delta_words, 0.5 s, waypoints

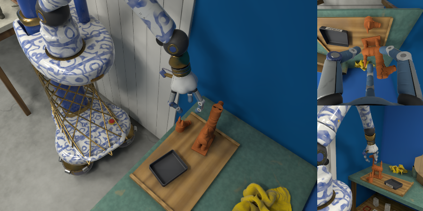R 134 697 514, 27 94 -19, 92 -19 35, 52, tips 0 -34 147, 29 17 147, -30 17 146. Camera 883, 3 80 59, 100 -4 0

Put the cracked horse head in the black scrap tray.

R right 48 up 62 near 14 tipnear 3 ccw 22t500500500i500500500m500500500
